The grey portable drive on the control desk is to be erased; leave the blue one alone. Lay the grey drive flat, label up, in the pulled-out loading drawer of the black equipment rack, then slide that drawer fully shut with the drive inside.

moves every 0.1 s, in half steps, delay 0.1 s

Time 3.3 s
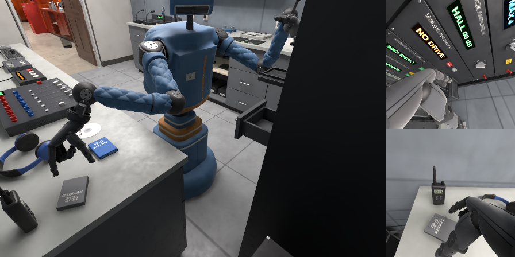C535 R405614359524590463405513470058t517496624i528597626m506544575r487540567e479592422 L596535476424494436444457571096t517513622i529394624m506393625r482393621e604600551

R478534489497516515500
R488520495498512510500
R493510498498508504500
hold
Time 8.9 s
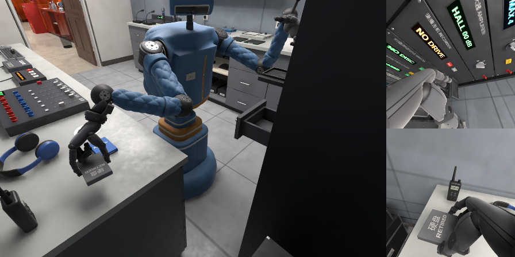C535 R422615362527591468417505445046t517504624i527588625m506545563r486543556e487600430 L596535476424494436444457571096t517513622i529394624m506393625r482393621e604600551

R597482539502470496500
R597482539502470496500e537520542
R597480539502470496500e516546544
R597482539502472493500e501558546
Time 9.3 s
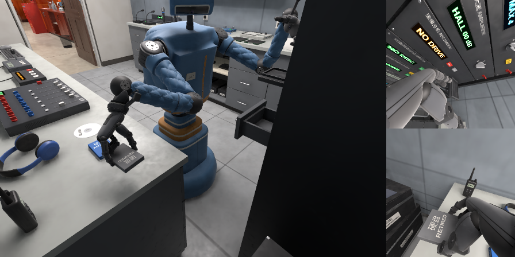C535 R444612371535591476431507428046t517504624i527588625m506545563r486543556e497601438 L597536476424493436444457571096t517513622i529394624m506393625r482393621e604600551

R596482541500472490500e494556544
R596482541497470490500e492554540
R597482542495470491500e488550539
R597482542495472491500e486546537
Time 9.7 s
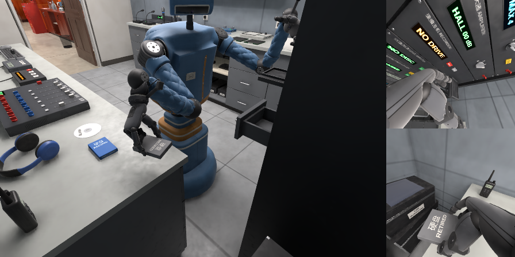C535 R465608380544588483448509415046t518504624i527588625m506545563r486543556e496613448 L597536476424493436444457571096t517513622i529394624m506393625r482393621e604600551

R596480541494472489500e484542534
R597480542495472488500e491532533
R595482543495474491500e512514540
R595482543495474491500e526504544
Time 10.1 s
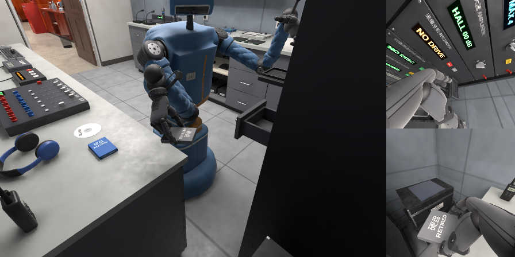C535 R487605389552585489467508406046t518504624i527588625m506545563r486543556e494622456 L597535476424493436444457571096t517513622i529394624m506393625r482393621e604600551

R597480542496474493500e526502541
R595482543498476494500e519504536
R594484545499476496500t505543492e517504533
R597486545500476497500e514502530
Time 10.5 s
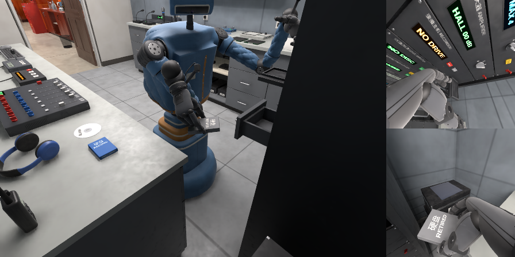C535 R509601399557582497486507401046t518504624i527588625m506545563r486543556e499623465 L597536476424493436444457571096t517513622i529394624m506393625r482393621e604600551

R597486545502480499500e514498527
R594488545504482499500e516496523
R595488546507484499500e518492519
R595488546508488501500e517490514
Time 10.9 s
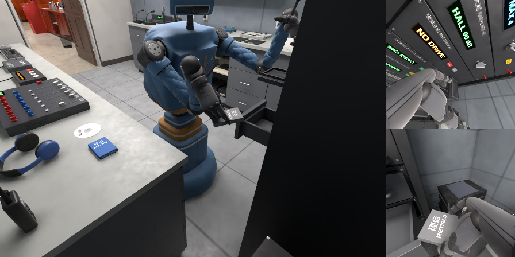C535 R530599409557582508501509400045t516504624i527588625m506545563r486543556e502623471 L597536476424493436444457571096t517513622i529394624m506393625r482393621e604600551

R592490546508492501500e515488511
R588492544510496502500e512488505
R584492539510500502500e510488497
R578492535508504504500e508488488
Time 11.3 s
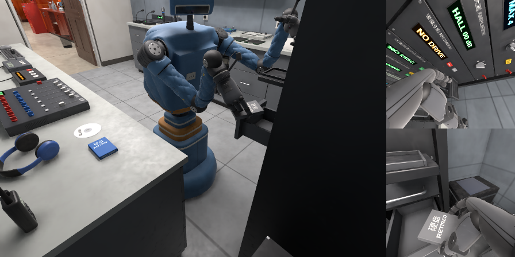C535 R551598419554583516505516401045t516504624i527588625m506545563r486543556e505621473 L597535477424493436444457571096t517513622i529394624m506393625r482393621e604600551

R573494528505510503500e509486482
R570496522504516505500e509482480
R564500515502520506500t508543492e508480478
R553506508498520507500e508480478
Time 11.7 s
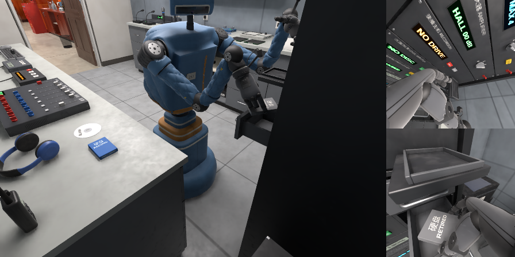C535 R568598425552584515495520402045t516504624i527588625m506545563r486543556e507617470 L597536476424493436444457571096t517513622i529394624m506393625r482393621e604600551

R541512500495520507500e503486479
R531516493492520506500e499490480
R522524489491518505500e493494479
R519532485489516506500e489500478
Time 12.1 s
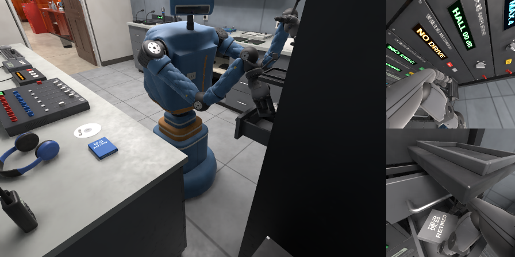C535 R577602424548588503479515403046t517504624i527588625m506545563r486543556e508614466 L597536477424493436444457571096t517513622i529394624m506393625r482393621e604600551

R517540483489514506500e487500475
R513544484491512505500e483500470
R510544487494510505500e484498471
R508542491498506504500e488498476
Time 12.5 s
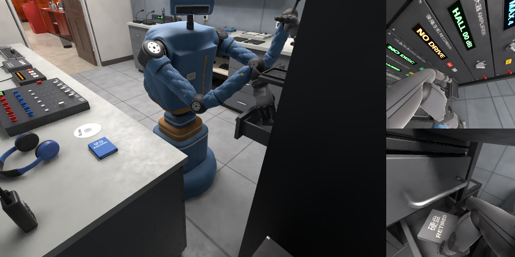C535 R580612420544590491469506405046t517504624i527588625m506545563r486543556e505614460 L597536477424493436444457571096t517513622i529394624m506393625r482393621e604600551

R508536494500502503500e489498480
R505530496e489496480
R500524497500500500500e490496482
R499520498e491498486
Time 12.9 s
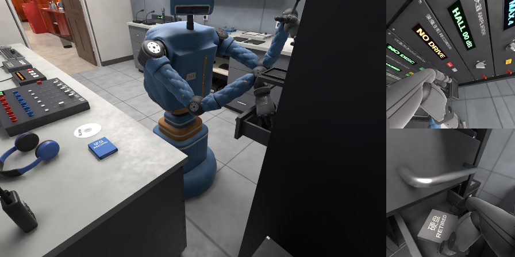C535 R582621419541590490466505406046t517504624i527588625m506545563r486543556e502614456 L597535477424493436444457571096t517513622i529394624m506393625r482393621e604600551

R499512498500500500500e496500493
R498502501e500498497
hold
hold
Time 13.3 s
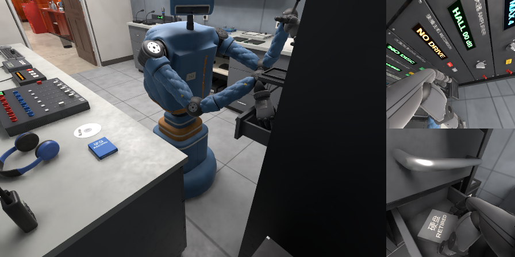C535 R583623418541591490466505406046t517504624i527588625m506545563r486543556e501614454 L597536476424493436444457571096t517513622i529394624m506393625r482393621e604600551

hold
hold
hold
R494498499
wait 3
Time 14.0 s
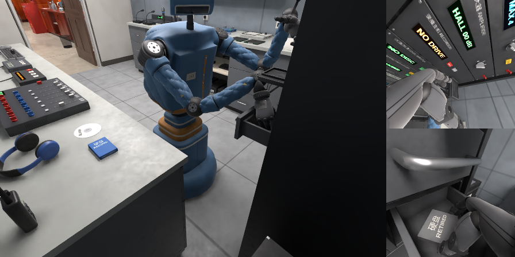C535 R582624418541591490466505406046t517504624i527588625m506545563r486543556e501614454 L597536476424493436444457571096t517513622i529394624m506393625r482393621e604600551

Rt503522499i498477498
Rt500499500i500499500
Ri500501500
Rt500499500i500502500
Ri500502500
Rt500499500i500502500
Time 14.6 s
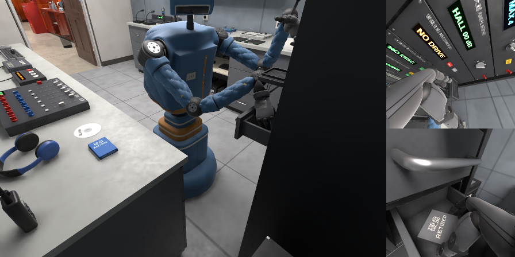C535 R582623418541591490466505406050t517501624i527590625m506545563r486543556e501614454 L597536477424493436444457571096t517513622i529394624m506393625r482393621e604600551

Rt500494500i500506500m500499504r500499504
Rm500498507r500499505
Rt500497500m500498507r500499505
Ri500502500m500500506r500499505
Ri500501500m500501504r500499505
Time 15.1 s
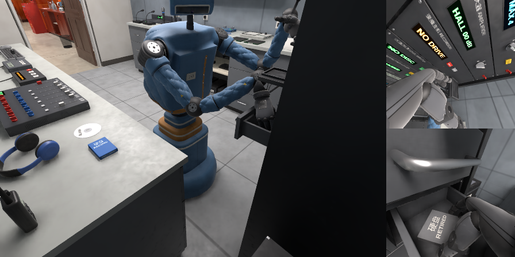C535 R582623418541590490466505406058t517495624i528596625m506543570r487542561e501614454 L597536477424493436444457571096t517513622i529394624m506393625r482393621e604600551

Rm500501503r500499504
R498490501
R497476503500498500500m500500501e499484480
R491462505499490498500e492482468
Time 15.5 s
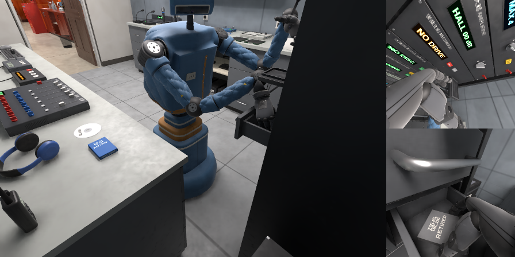C535 R582623418541591490466505406058t517495624i528597625m506544574r487540566e501614454 L597536476424493436444457571096t517513622i529394624m506393625r482393621e604600551

R485454507497482497500
R482450512498476494500
R481452515496474495500
R480456517493474495500
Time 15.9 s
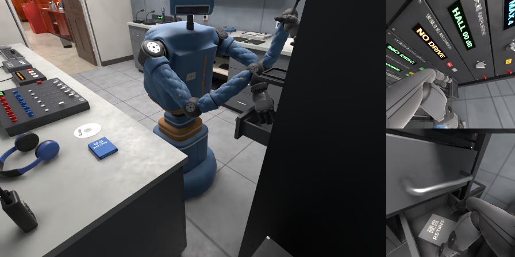C535 R580614420545589494478504403058t517495624i528597625m506544575r487540566e498612448 L597536477424493436444457571096t517513622i529394624m506393625r482393621e604600551

R477454519492472496500e474498472
R472456523490472498500e468488461
R472458529489472499500e466484458
R470468533487472500500e465490464
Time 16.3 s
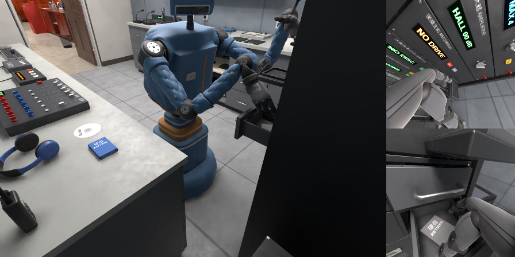C535 R575604424548588498499498400058t517495624i528597625m506544575r487540566e492612442 L597536476424493436444457571096t517513622i529394624m506393625r482393621e604600551

R468478534484472500500e467500475
R468486537483474501500e466508484
R468494540481476502500e467510488
R465500539480478501500e464510488
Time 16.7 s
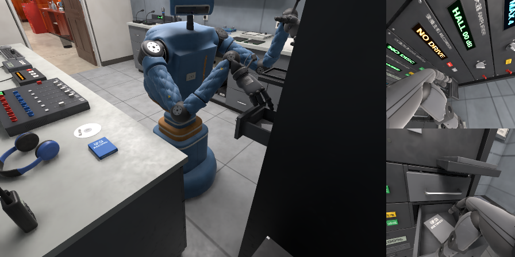C535 R569600432548588497519486403058t517495624i528597625m506544575r487540566e484611436 L597536476424493436444457571096t517513622i529394624m506393625r482393621e604600551

R465504539478478502500
R463508541477478503500
R462512545477480503500
R458520547477482503500
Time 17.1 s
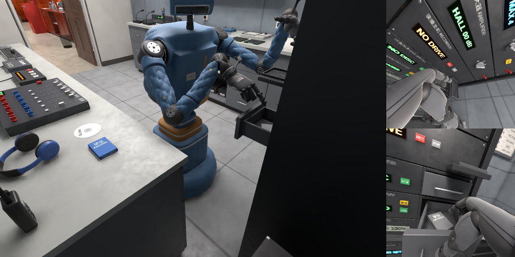C535 R561601440548587490535471411058t517495624i528597625m506544575r487540566e477613433 L597536476424493436444457571096t517513622i529394624m506393625r482393621e604600551

R457532548474486506500
R459544544476496509500
R468552534483510511500e499518514
R481546521490518510500e512532534
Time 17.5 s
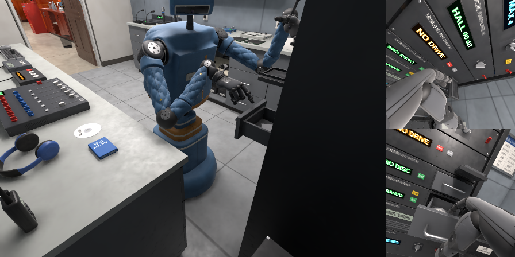C535 R552608450545586478545457422058t517495624i528597625m506544575r487540566e470617434 L597535476424493436444457571096t517513622i529394624m506393625r482393621e604600551

R490532510495520509500e516560570
R495520504498518507500e512566581
R497512503499514506500e508546563
R497506500e505522535
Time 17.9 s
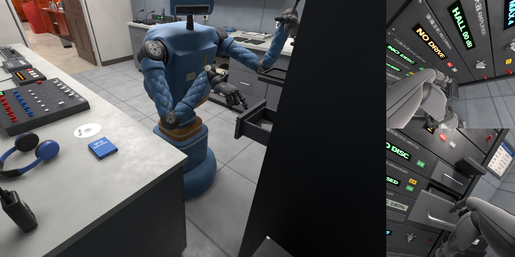C535 R549616452536588468537456418058t517495624i528597625m506544575r487540566e472628446 L597536476424493436444457571096t517513622i529394624m506393625r482393621e604600551

R497500500498502501500e502508512
Re500502503
hold
hold
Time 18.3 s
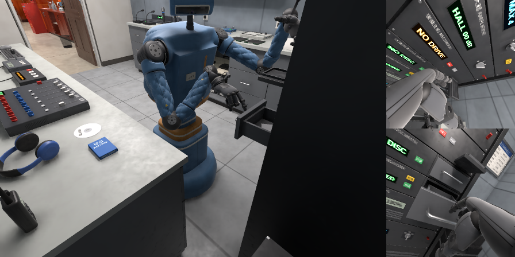C535 R549617452533588467535456417058t517495624i528597625m506544575r487540566e473631451 L597535476424493436444457571096t517513622i529394624m506393625r482393621e604600551

R508496494
R517494486e506502508
R525494477e509498505
R533496468e512492495
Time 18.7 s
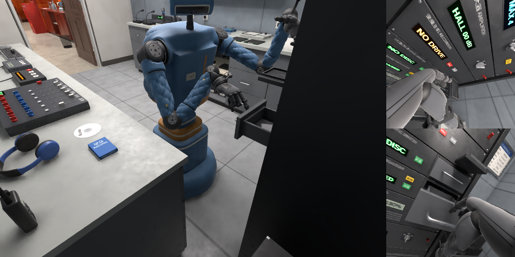C535 R552617450533588467535456417058t517495624i528597625m506544575r487540566e474631451 L597536476424493436444457571096t517513622i529394624m506393625r482393621e604600551

R546496455e515484487
R557498443i501505499e519480485
R561498439i501506499e523478484
R560498440i501507499e526478484
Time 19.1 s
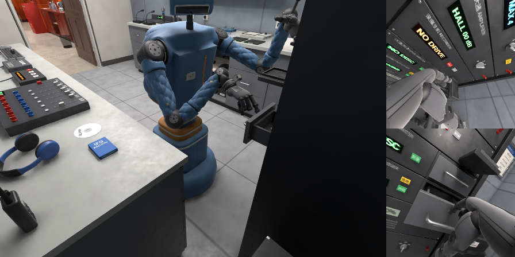C535 R563617439533588467535456417056t517495624i528593626m506544575r487540566e477628449 L597535476424493436444457571096t517513622i529394624m506393625r482393621e604600551

R557496440i501507498e525476487
R552496444i501507498e525476490
R541496456e522480492
R532496466i501508498e519484495
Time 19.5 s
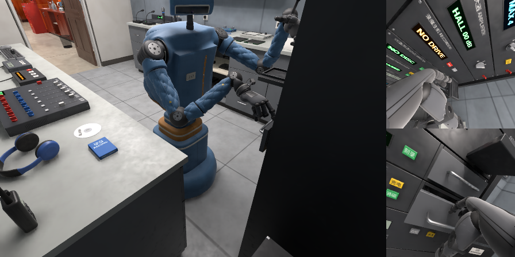C535 R575617427533589467535456417057t517495624i528595625m506544575r487540566e482623447 L597535476424493436444457571096t517513622i529394624m506393625r482393621e604600551

R524494475e515486496
R516496482i501508499
R513496487
R510496490
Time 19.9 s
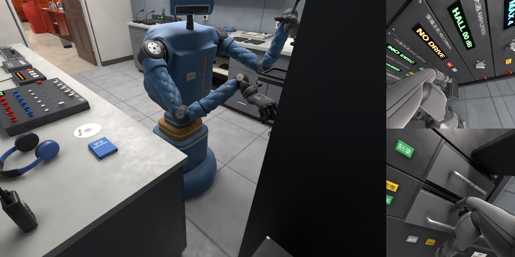C535 R580617422533588467535456417058t517495624i528598625m506544575r487540566e486620446 L597535477424493436444457571096t517513622i529394624m506393625r482393621e604600551

hold
hold
hold
R492500506t500494499i502515496
R483498517t500492498i502519494
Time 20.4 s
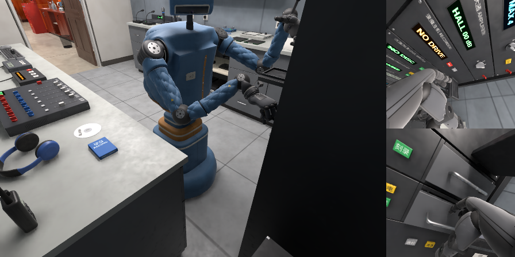C535 R581616421534588466535455418057t517495624i528595626m506544575r487540566e486620446 L597535477424493436444457571096t517513622i529394624m506393625r482393621e604600551

R469492531i502518493
R456488544
R448488550i500498501e483514504
R448488550i499495502e484512503
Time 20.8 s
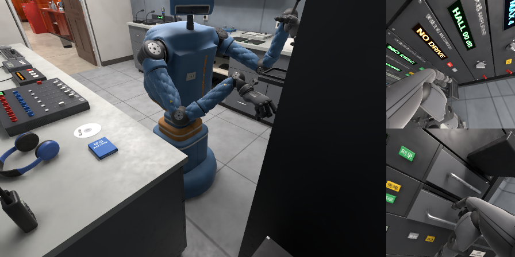C535 R575615427534588467535455418073t517488622i530612621m506544575r487540566e483623447 L597536476424493436444457571096t517513622i529394624m506393625r482393621e604600551

R456490544i499495502e489512506
R464494538e492510506
R473494527i500498501
R483496517
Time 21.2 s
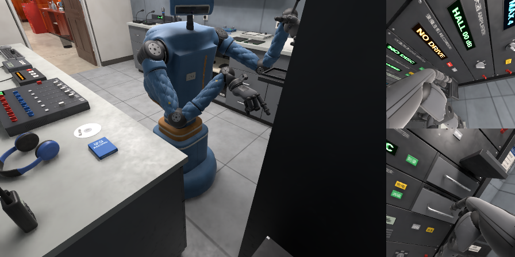C535 R566613436534588467535455418071t517488622i529606623m506544575r487540566e480625447 L597536476424493436444457571096t517513622i529394624m506393625r482393621e604600551

R491498508
R495498504
hold
hold
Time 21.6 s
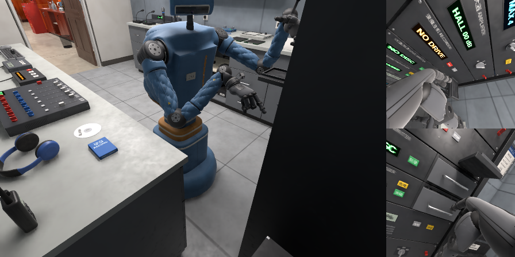C535 R564613438533588467535456418070t517488622i529605624m506544575r487540566e480626448 L597536476424493436444457571096t517513622i529394624m506393625r482393621e604600551

hold
hold
hold
hold
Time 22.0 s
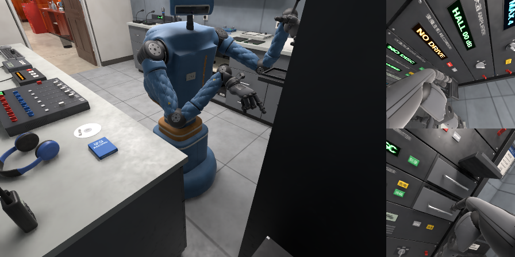C535 R564613438533588467535456418070t517488622i529605624m506544575r487540566e480626448 L597536476424493436444457571096t517513622i529394624m506393625r482393621e604600551

hold
hold
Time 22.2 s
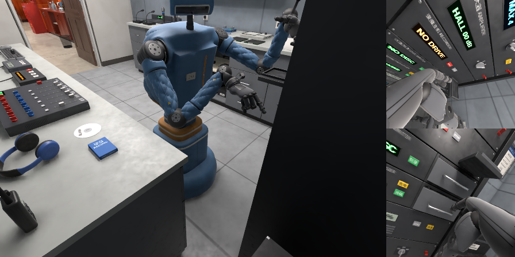C535 R564613438533588467535456418070t517488622i529605624m506544575r487540566e480626448 L597536476424493436444457571096t517513622i529394624m506393625r482393621e604600551

hold
hold
hold
hold
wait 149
done
